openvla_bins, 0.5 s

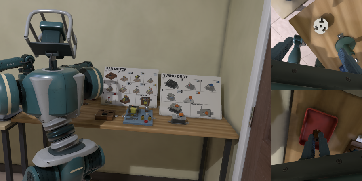R -367 4 1857, 2 94 33, 44 29 -85, 11. L -655 16 1446, -5 96 26, 75 -13 64, 110. Base. Camera 1390, 5 -96 -26

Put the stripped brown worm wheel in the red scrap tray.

128 132 131 128 128 128 0 128 128 128 128 128 128 255 128 128 128
